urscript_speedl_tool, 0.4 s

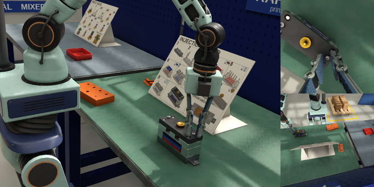R 196 440 807, -1 100 0, 100 1 -8, 17. Base. Camera 548, 3 39 92, 100 -8 0

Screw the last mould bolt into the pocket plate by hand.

speedl(in_tool([0.001, -0.001, -0.001, 0.00, -0.02, -2.03]), a=5)
rq_move(223)
set_base([0.000, 0.000, 0.000])
